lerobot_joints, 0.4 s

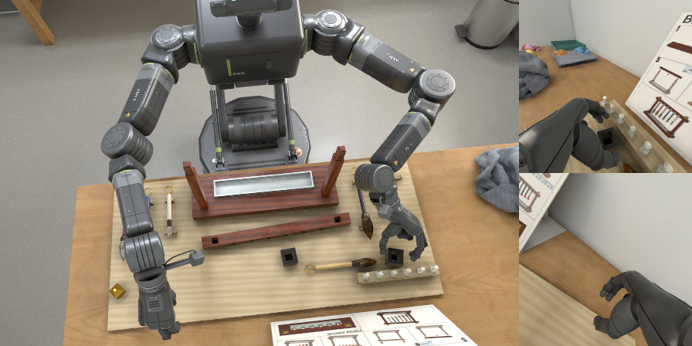R joints 104 23 -66 42 61 -70 17, 783 -254 102, 0 0 -100, 100 0 0, 34, tips 15 22 125, 24 71 125, 7 71 125, -10 40 65, -21 39 59. L joints 104 49 -89 95 40 -84 136, 691 319 65, 58 -16 -80, -27 -96 0, 60, tips 15 -9 125, 24 -84 125, 6 -84 125, -10 -40 66, -22 -40 59. Torso joints 131. Base. Camera 888 -45 1090, -41 3 -91, 11 99 -2
{"right_j1.pos": 104.4, "right_j2.pos": 22.9, "right_j3.pos": -66.0, "right_j4.pos": 42.1, "right_j5.pos": 60.8, "right_j6.pos": -70.5, "right_j7.pos": 17.3, "right_grip.pos": 36, "right_thumb_x.pos": 15.2, "right_thumb_y.pos": 22.2, "right_thumb_z.pos": 124.7, "right_index_x.pos": 23.9, "right_index_y.pos": 71.5, "right_index_z.pos": 125.5, "right_middle_x.pos": 6.7, "right_middle_y.pos": 71.2, "right_middle_z.pos": 125.4, "right_ring_x.pos": -10.0, "right_ring_y.pos": 39.8, "right_ring_z.pos": 65.4, "right_little_x.pos": -21.1, "right_little_y.pos": 39.4, "right_little_z.pos": 59.2, "left_j1.pos": 103.6, "left_j2.pos": 48.8, "left_j3.pos": -89.0, "left_j4.pos": 94.8, "left_j5.pos": 39.5, "left_j6.pos": -84.0, "left_j7.pos": 135.8, "left_grip.pos": 63, "left_thumb_x.pos": 15.3, "left_thumb_y.pos": -9.3, "left_thumb_z.pos": 124.6, "left_index_x.pos": 24.0, "left_index_y.pos": -84.4, "left_index_z.pos": 125.5, "left_middle_x.pos": 6.1, "left_middle_y.pos": -84.3, "left_middle_z.pos": 125.2, "left_ring_x.pos": -9.9, "left_ring_y.pos": -40.1, "left_ring_z.pos": 66.2, "left_little_x.pos": -21.7, "left_little_y.pos": -39.5, "left_little_z.pos": 59.2, "t1.pos": 131.3, "forward.pos": 0.0, "left.pos": 0.0, "turn_left.pos": 0.0}

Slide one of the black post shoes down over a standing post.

{"right_j1.pos": 104.3, "right_j2.pos": 23.0, "right_j3.pos": -66.0, "right_j4.pos": 42.3, "right_j5.pos": 60.9, "right_j6.pos": -70.4, "right_j7.pos": 17.3, "right_grip.pos": 36, "right_thumb_x.pos": 15.2, "right_thumb_y.pos": 22.3, "right_thumb_z.pos": 124.7, "right_index_x.pos": 23.9, "right_index_y.pos": 71.5, "right_index_z.pos": 125.5, "right_middle_x.pos": 6.6, "right_middle_y.pos": 70.6, "right_middle_z.pos": 125.4, "right_ring_x.pos": -10.0, "right_ring_y.pos": 39.8, "right_ring_z.pos": 65.6, "right_little_x.pos": -21.5, "right_little_y.pos": 39.7, "right_little_z.pos": 58.6, "left_j1.pos": 100.7, "left_j2.pos": 48.5, "left_j3.pos": -89.7, "left_j4.pos": 94.5, "left_j5.pos": 36.9, "left_j6.pos": -82.5, "left_j7.pos": 137.5, "left_grip.pos": 52, "left_thumb_x.pos": 15.3, "left_thumb_y.pos": -14.3, "left_thumb_z.pos": 124.6, "left_index_x.pos": 23.9, "left_index_y.pos": -78.5, "left_index_z.pos": 125.5, "left_middle_x.pos": 6.1, "left_middle_y.pos": -79.3, "left_middle_z.pos": 125.2, "left_ring_x.pos": -10.1, "left_ring_y.pos": -40.3, "left_ring_z.pos": 65.9, "left_little_x.pos": -21.0, "left_little_y.pos": -39.6, "left_little_z.pos": 58.5, "t1.pos": 131.3, "forward.pos": 0.1, "left.pos": -0.1, "turn_left.pos": 0.0}
